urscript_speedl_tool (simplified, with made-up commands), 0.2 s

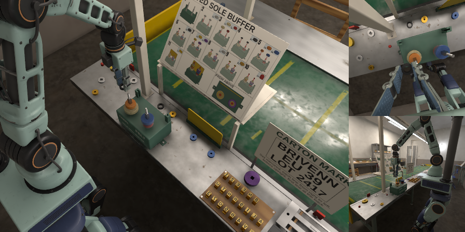R -189 829 719, 0 100 1, 71 1 -71, 27. Base. Camera 1060, 0 82 57, 100 0 0

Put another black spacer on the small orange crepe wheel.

speedl(in_tool([-0.010, 0.096, -0.011, 0.00, 0.00, 0.00]), a=5)
rq_move(223)
set_base([0.000, 0.000, 0.00])
